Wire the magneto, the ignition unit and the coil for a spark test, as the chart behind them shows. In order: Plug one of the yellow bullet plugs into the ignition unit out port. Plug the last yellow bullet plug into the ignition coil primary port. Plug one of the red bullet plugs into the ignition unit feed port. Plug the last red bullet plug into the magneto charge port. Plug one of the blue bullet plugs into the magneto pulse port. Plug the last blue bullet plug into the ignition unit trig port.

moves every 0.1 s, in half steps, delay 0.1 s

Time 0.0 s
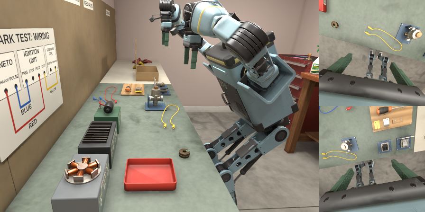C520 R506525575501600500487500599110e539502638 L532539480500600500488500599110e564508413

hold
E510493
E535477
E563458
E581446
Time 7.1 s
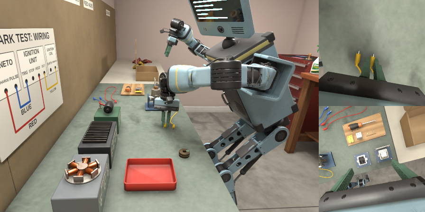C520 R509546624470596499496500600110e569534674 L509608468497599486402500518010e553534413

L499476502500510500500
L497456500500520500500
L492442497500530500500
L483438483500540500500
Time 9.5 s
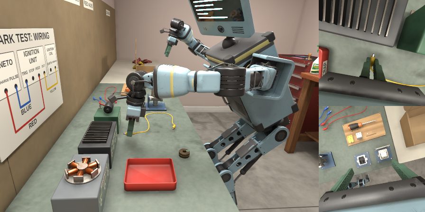C520 R509546624470596499496500600110e570534674 L471599429484599499492500600010e555538410

L492502501
L482504501
L475506504
L473506503
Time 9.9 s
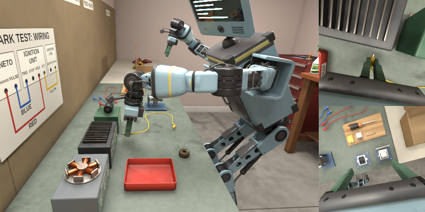C520 R509546624470596499496500600110e570534674 L468599429484599499492500600010e552539413

L476504502
L478502499500500500500
L480500497
L480500500
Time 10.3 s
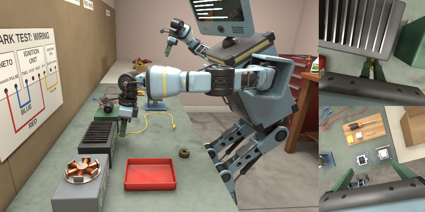C520 R510546624470595499495500600110e570534674 L464600429485599499492500600010e548540418

L478502499
L477502498
L478502499
hold
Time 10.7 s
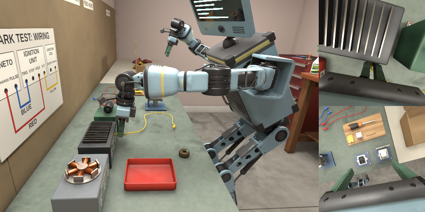C520 R510546624470595499495500600110e570534674 L462600429486599499492500600010e546541420

hold
L496500499500500503500
L504500501500500500500e510492490
L506500502e509490492
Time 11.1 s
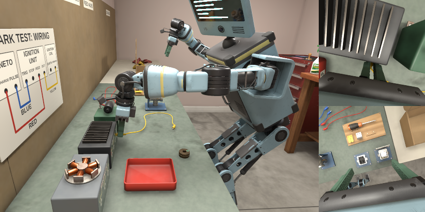C520 R509546624470596499496500600110e570534674 L462600429486599499492500600010e547540419

hold
hold
hold
L500500500500500500500
hold
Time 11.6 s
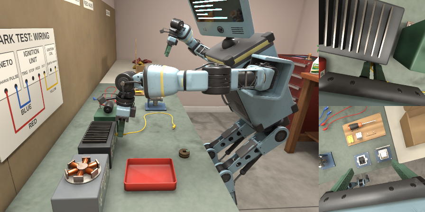C520 R509546624470596499496500600110e569534674 L462600429486599499492500600010e547539419

hold
hold
L503500500500500500522
hold
hold
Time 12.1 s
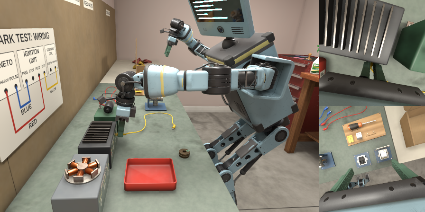C520 R509546624470596499496500600110e569534674 L463600429486599499492500600023e547539419

hold
L500498500
L506490502501498498500
L515480503501494498500
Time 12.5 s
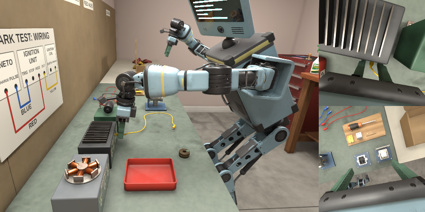C520 R509546624470596499496500600110e569534674 L463599429486599499492500600032e547539419

L532468514500484500500
L550458527500472500500
L568460543500462500500
L582474561500454500500e543470465
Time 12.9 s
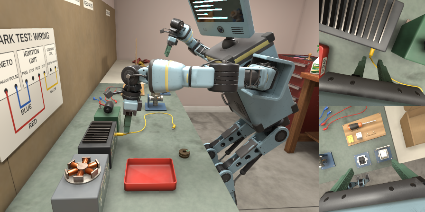C520 R509546624470596499496500600110e569534674 L472592433486599497476500597032e555534411

L589488568500450500500e537472473
L588496573501448498500e525480483
L590500574501448498500e518486489
L589498575500450500500e512486494
